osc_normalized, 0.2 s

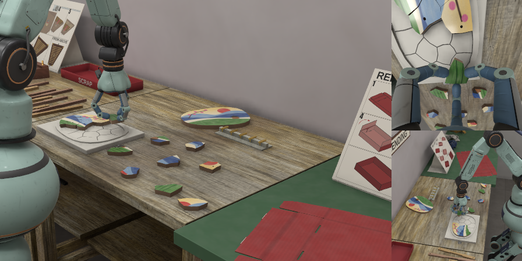R 363 150 60, 0 -1 -100, 85 -53 1, 32, tips 0 -24 132, 21 12 133, -20 11 133. Base. Camera -548 -1307 660, 60 72 -35, 77 -64 1

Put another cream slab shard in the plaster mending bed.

[-0.247, 0.252, -0.001, 0.009, 0.002, 0.121, 0.76, 0.000, 0.000, 0.000, 0.000, 0.000, 0.000, 0.000, 0.000, 0.000, 0.000, 0.000, 0.000]
